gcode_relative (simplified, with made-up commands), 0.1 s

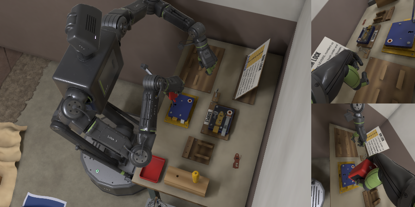R 347 91 218, -3 0 -100, 62 78 -2, 36, tips 20 20 124, 23 71 126, 7 70 125, -10 43 56, -22 42 51. L 437 319 90, 0 1 -100, -76 65 1, 11, tips 18 -29 106, 18 -66 108, 6 -43 74, -10 -40 66, -21 -39 60. Base. Camera 669 -725 1755, -22 42 -88, 94 33 -7

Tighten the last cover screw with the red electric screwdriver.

T1 G91 G1 X0.4 Y18.6 Z1.0 A-0.3 B0.1 C-0.9 S20.3
T2 G91 G1 X0.0 Y0.0 Z0.0 A0.0 B0.0 C0.0 S11.5
